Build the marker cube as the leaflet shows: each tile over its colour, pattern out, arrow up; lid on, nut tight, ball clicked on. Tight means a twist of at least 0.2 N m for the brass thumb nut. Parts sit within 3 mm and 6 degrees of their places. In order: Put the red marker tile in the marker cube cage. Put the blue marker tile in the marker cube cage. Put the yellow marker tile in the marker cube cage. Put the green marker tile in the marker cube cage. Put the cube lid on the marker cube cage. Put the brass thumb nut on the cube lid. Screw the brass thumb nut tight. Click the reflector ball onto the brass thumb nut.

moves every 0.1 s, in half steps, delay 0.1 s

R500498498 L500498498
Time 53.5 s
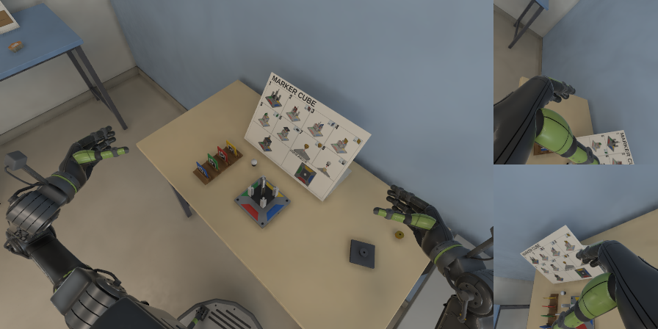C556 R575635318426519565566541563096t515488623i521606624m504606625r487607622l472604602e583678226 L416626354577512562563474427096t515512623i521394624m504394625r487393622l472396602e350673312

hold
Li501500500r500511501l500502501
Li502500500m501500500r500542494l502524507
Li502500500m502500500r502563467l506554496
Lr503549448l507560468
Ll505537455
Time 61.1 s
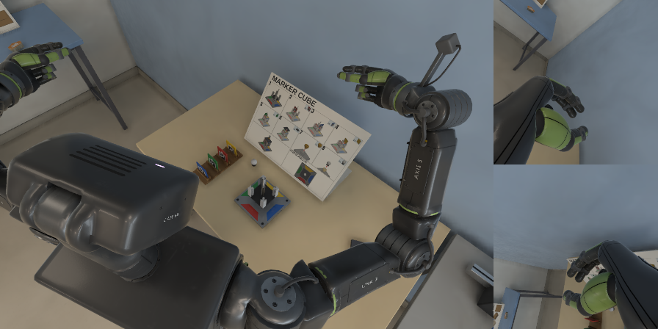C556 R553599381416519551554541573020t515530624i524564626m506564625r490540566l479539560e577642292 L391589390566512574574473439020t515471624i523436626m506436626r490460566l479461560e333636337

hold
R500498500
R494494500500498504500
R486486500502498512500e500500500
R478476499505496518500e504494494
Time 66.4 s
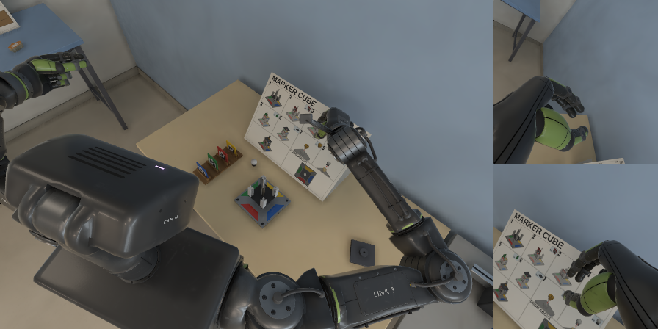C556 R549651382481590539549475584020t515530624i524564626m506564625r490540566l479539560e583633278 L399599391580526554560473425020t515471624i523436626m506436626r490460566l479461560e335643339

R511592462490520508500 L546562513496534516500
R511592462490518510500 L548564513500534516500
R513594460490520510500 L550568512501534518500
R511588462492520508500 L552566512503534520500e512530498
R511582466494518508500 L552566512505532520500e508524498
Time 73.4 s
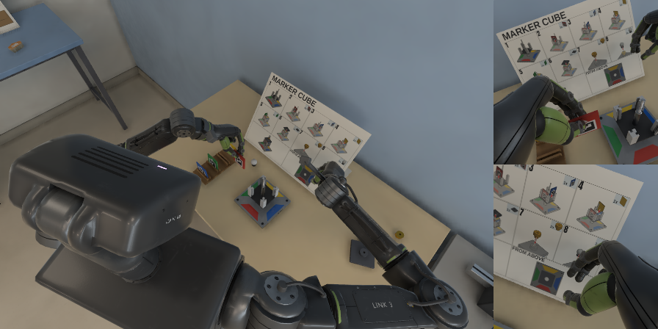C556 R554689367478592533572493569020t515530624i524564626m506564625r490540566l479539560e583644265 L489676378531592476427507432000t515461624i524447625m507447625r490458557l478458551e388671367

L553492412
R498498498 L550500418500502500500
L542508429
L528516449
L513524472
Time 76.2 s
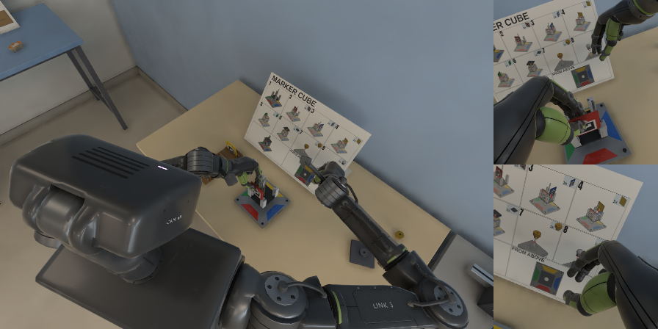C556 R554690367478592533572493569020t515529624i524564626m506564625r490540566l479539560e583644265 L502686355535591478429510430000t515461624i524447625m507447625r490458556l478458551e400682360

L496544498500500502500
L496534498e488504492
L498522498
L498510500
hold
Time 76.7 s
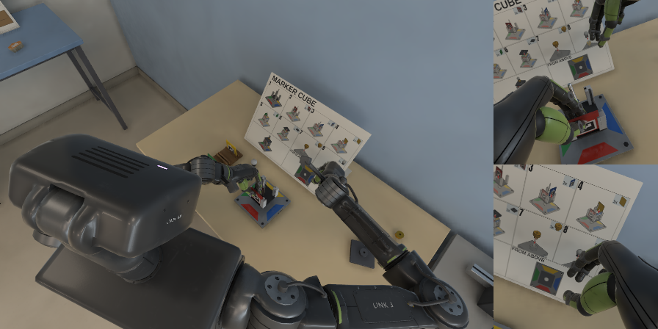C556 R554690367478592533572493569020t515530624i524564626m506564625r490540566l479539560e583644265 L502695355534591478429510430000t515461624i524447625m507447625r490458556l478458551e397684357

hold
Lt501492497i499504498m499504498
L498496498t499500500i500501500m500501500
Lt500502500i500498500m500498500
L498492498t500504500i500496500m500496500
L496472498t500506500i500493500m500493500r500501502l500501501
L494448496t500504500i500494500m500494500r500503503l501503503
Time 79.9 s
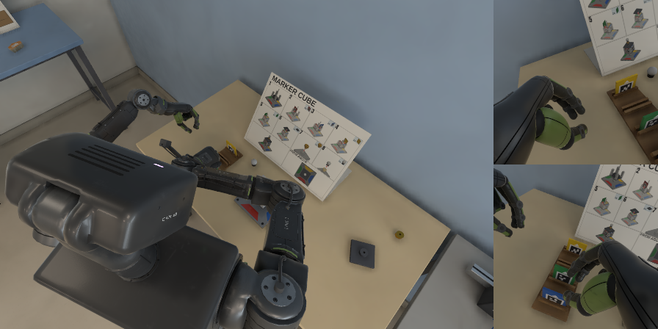C556 R456697387478592533573493568020t515529624i524564626m506564625r490540566l479539560e521664330 L443696425532592476427507432013t515467624i524439626m507439625r490460566l479461559e366665361

hold
hold
hold
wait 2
L502498496
R504496496 L504496496
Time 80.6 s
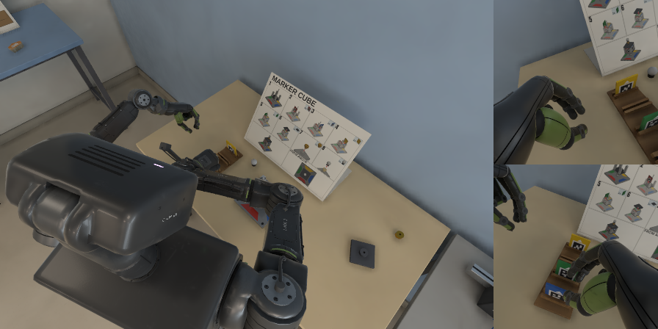C556 R455699387478592533573493568020t515530624i524564626m506564625r490540566l479539560e520665330 L443696425532592476427507432013t515467624i524439626m507439625r490460566l479461559e366665361

hold
R502498498
hold
hold
R492514502
R486530508e478504503
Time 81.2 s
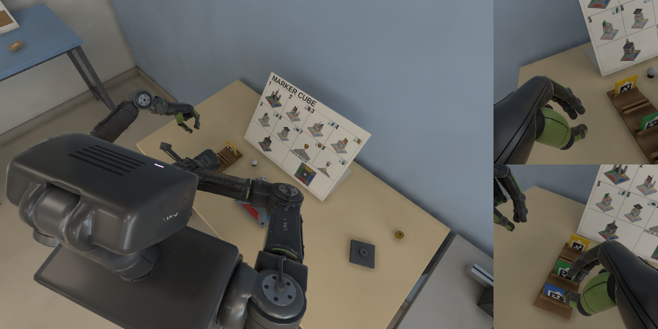C556 R455699387478592533573493568020t515530624i524564626m506564625r490540566l479539560e520665330 L444696425531592476427507432013t515467624i524439626m507439625r490460566l479461559e366665361

R488536506500502500500
R494532502
R500520498500500500500
hold
hold
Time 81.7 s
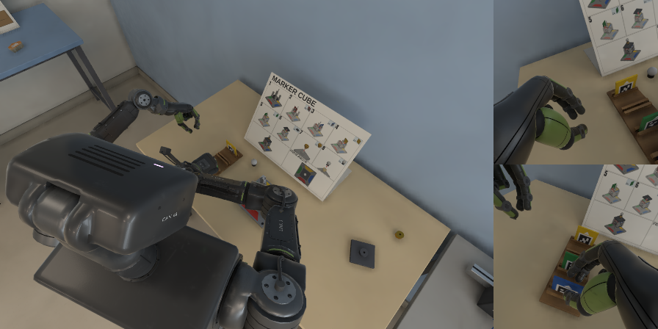C556 R453708389478592533574493567020t515529624i524564626m506564625r490540566l479539560e517667329 L444696425531592476427507432013t515467624i524439626m507439625r490460566l479461559e366665361

hold
Rt500505500i500494500m500495500
hold
Rt500505500i500493500m500495500
Rt500505500i500493500m500495500
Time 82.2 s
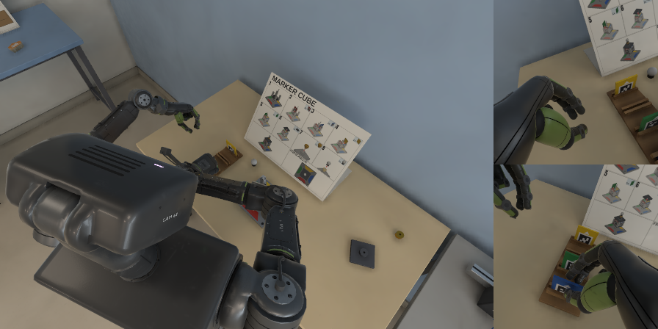C556 R453708389478592533573493568011t515534624i524559626m506560626r490540566l479539560e517667329 L444696425531592476427507432013t515467624i524439626m507439625r490460566l479461559e366665361

Rt500504500i500493500m500495500
Rt500504500i500494499m500494500
R500494498i500497499m500494500
R502476498t500504499i499496499m500499499
R504454496500498500500t501511496i498493498m500497497r500500497l500500498
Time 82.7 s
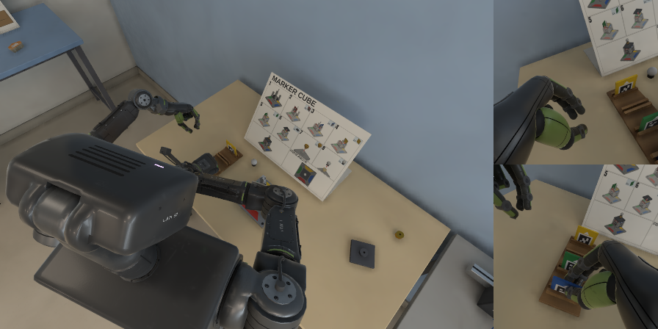C556 R453707389478592533573493568001t515536625i524553626m506553626r490540566l479539560e517667329 L444696425531592476427507432013t515467624i524439626m507439625r490460566l479461559e366665361

R518436489500490500500t502518493i497490496m500495496e530470511
R531426483500480500500m499493496r500500497l501500497e558464506
R545432479500470502500t502517493i497490496m499492496r500500497e580466496
R553444474498464502500r500500497l501501498e594468483
R557448470500462500500t503517494r500500497l500500498e595468473
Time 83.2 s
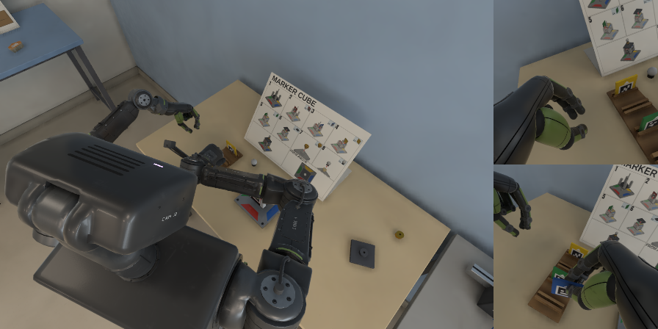C556 R460690385472592529561493579000t515539624i524552626m506554625r490540562l479539556e529660330 L444696425532592476427507432013t515467624i524439626m507439625r490460566l479461559e366665361

R555448470500462500500r500500497l500500498e595464467
R553448470500462500500
R555448472500460502500r500501497l500501498
R555448470500460502500
R557450470498462500500
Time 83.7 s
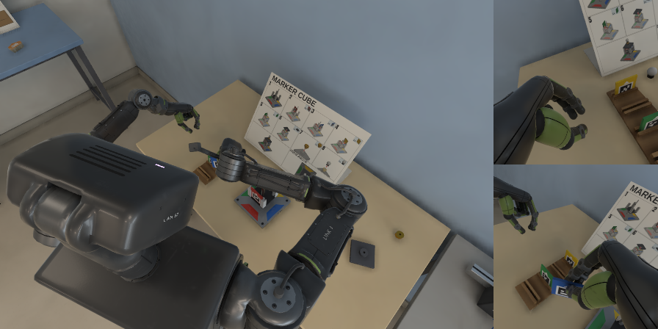C556 R475677377464592518529493596000t515539624i523552626m506554625r490541558l479540553e554651320 L444696425532592476427507432013t515467624i524439626m507439625r490460566l479461559e366665361

R555454470498462500500r499501499l500501498
R553462472500462502500
R553468472500460502500e558464430
R555474472500462502500r500501499
R555480472500462502500
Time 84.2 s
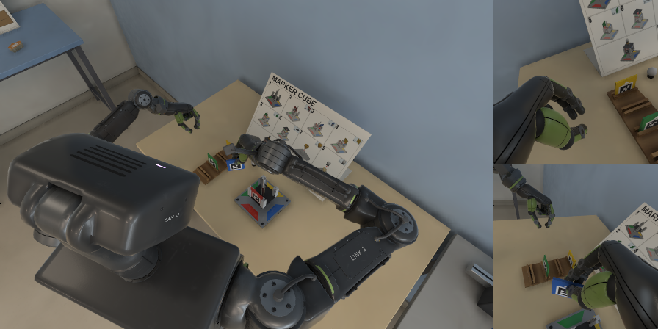C556 R489667369461592504493493599000t515539624i523552626m506554625r490542557l478541551e572641303 L444696425532592476427507432013t515467624i524439626m507439625r490460566l479461559e366665361

R553486472500462500500
R553490472500460500500
R553494470500460502500
R553498470500460502500
R551498470500462500500
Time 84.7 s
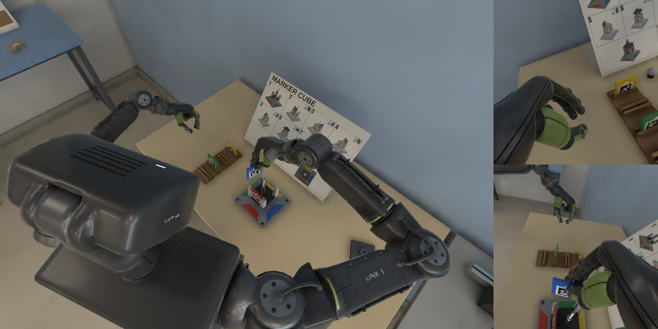C556 R504664362461592490459493591000t515539624i523552626m506554625r490542556l478542551e580637287 L444696425531592476427507432013t515467624i524439626m507439625r490460566l479461559e366665361

R551500472500462500500
R547506473500464500500 L500498498
R535520479500472500500
R524534485500480500500
R510544492
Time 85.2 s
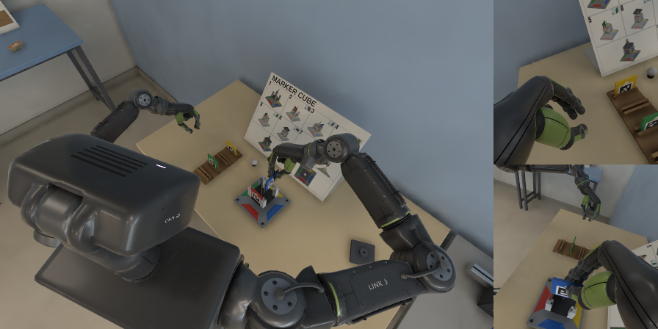C556 R516667355466592479434493574000t515539624i523552626m506554625r490542556l478542551e581639282 L444696425531592476427507432013t515467624i524439626m507439625r490460566l479461559e366665361

R502550494498496500500
R500546496
R500538498
R500522498e500502500
hold
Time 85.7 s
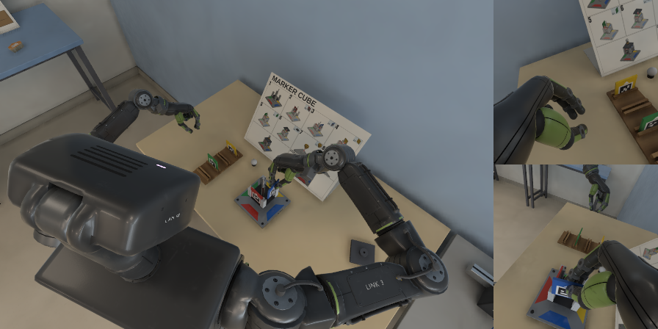C556 R517679355467591477431493572000t515539624i523552626m506554625r490542556l478542551e580644280 L444696425531592476427507432013t515467624i524439626m507439625r490460566l479461559e366665361

hold
hold
R496506506498514500500
R492514512494524502500
R494516508496518502500
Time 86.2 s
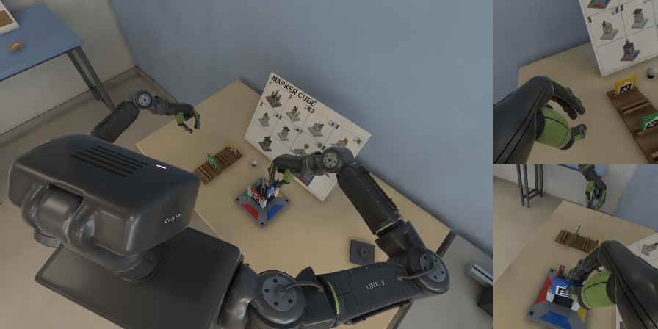C556 R516681356465591478436494577000t515539624i523552626m506554625r490542556l478542551e581643280 L444696425531592476427507432013t515467624i524439626m507439625r490460566l479461559e366665361

R498510502
R500508498
R500508498
hold
hold
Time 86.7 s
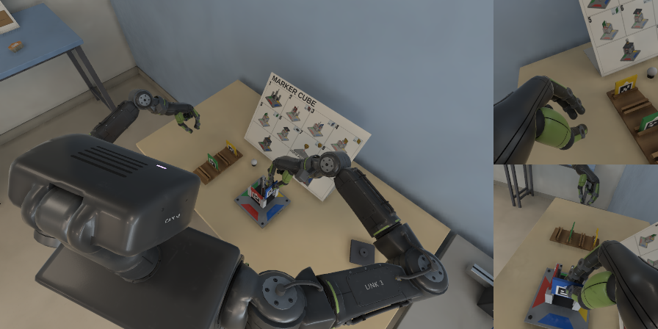C556 R516684357463591479440494580000t515539624i523552626m506554625r490542556l478542551e581645280 L444696425531592476427507432013t515467624i524439626m507439625r490460566l479461559e366665361

Rm500493497r500501500
hold
R500502498
R500516498
R500532498
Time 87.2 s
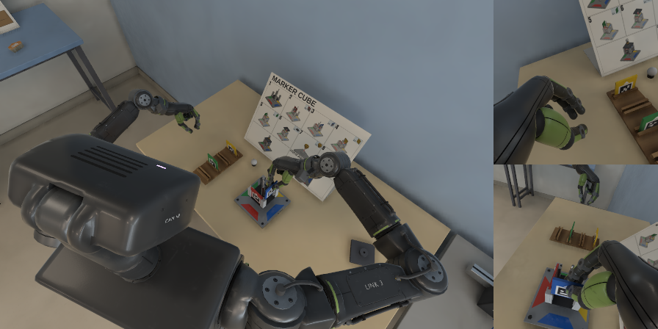C556 R516685357463591479440494580000t515539624i523552626m507554625r490543556l478542551e580645280 L444696425531592476427507432013t515467624i524439626m507439625r490460566l479461559e366665361

R500542498
R500542498
R500534498
R500522498
R500510498
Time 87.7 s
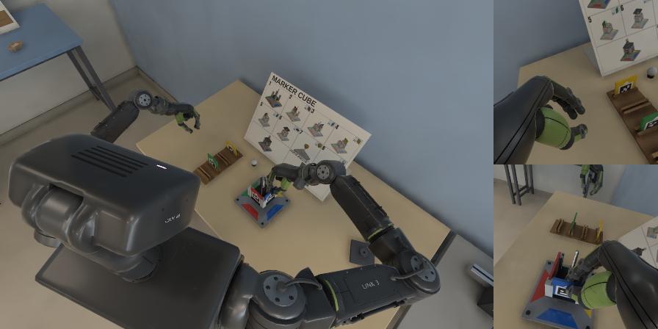C556 R516695357463591479440494580000t515539624i523552626m507554625r490543556l478542551e579649279 L444696425531592476427507432013t515467624i524439626m507439625r490460566l479461559e366665361

R500502498
hold
hold
hold
R500498498t502513495i499492497m499494497
R500496498t501504499i500497499m500498499
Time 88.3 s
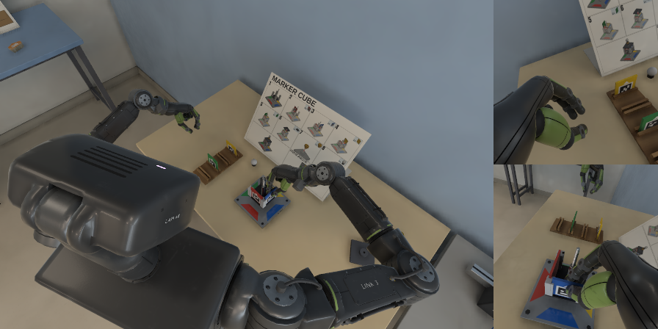C556 R516696357463591479440494580000t515539624i523552626m507554625r490543556l478542551e579650279 L444696425531592476427507432013t515467624i524439626m507439625r490460566l479461559e366665361

Rt500499500i499501500m500501500
R500492498t500497500i500503500m500503500
R502474498t500496500i499506500m500505500
R504454496t500494500i500512500m500506500r500498503l500499504
R506434496t500497500i500507500m500504500r500499503l500499503
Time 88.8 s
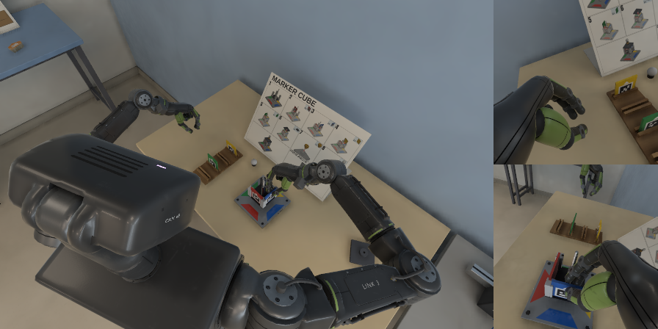C556 R516692357463591479440494580008t515535624i524557626m507558625r490543556l478541551e579649279 L444696425531592476427507432013t515467624i524439626m507439625r490460566l479461559e366665361

R506420496t500499500i500502499r500498506l501498506e510464500
R500418506500508500500r500499504l500500503
R490432516500516500500l500500503
R479460531500526500500r500500502l500500502
R469484543500532500500r500500502
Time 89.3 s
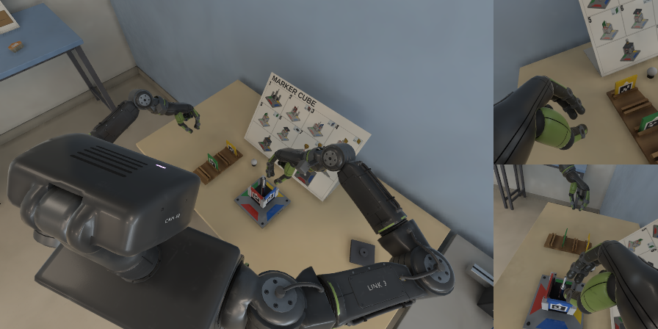C556 R516674359462591482447494585013t515532624i523561625m507561625r490541562l478540557e581641280 L444696425531592476427507432013t515467624i524439626m507439625r490460566l479461559e366665361

R465496547500536500500r500500502
R465498549502538498500r500500502l501500501
R465502547502538498500
R465504545502538500500
R467508545500538500500
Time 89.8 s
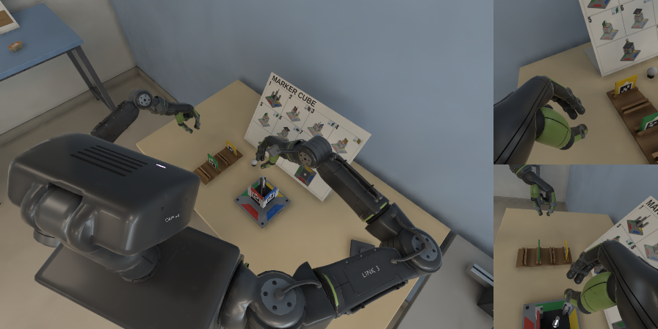C556 R506674373459591496478494597013t515532624i523561625m507561625r490541565l479540559e579640289 L444696425531592476427507432013t515467624i524439626m507439625r490460566l479461559e366665361

R467514545500538498500
R467520547502538498500
R467524545502538498500
R469526545500538498500
R469526545500538498500
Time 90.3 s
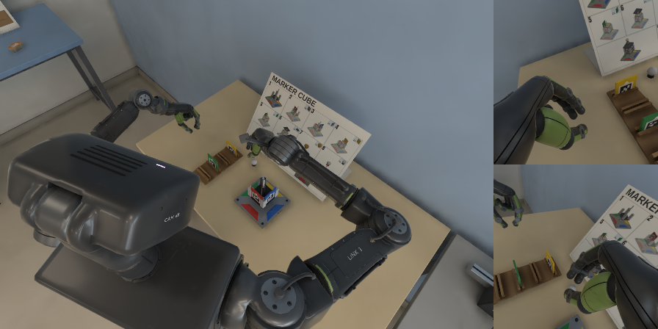C556 R498679387460591511513494599013t515532624i523561625m507561625r490541566l479540559e571645303 L444696425531592476427507432013t515467624i524439626m507439625r490460566l479461559e366665361

R469526545502538498500e448524556
R469526545502538498500e442522556
R469526545500538498500e438522554
R469526545500538498500
R469524545502538498500
